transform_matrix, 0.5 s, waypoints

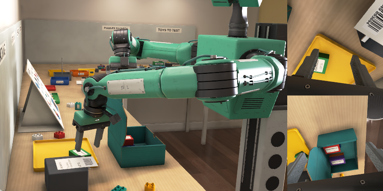R 459 -183 218, 1 36 -93, -100 3 0, 110. L 653 161 91, 11 -24 -96, 91 41 0, 60. Base. Camera 804 1257 495, -28 -94 -21, -96 28 4
right matrix: -0.023 -1.000 0.010 0.459 -0.934 0.025 0.355 -0.183 -0.355 -0.001 -0.935 0.218; gripper: 0.110
left matrix: -0.396 0.912 0.111 0.653 0.880 0.411 -0.238 0.161 -0.263 0.004 -0.965 0.091; gripper: 0.060
base: 0.000 0.000 0.000

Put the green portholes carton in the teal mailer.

right matrix: -0.023 -1.000 0.010 0.459 -0.934 0.025 0.357 -0.183 -0.357 -0.001 -0.934 0.219
left matrix: -0.346 0.933 0.099 0.661 0.901 0.360 -0.242 0.069 -0.261 0.005 -0.965 0.068
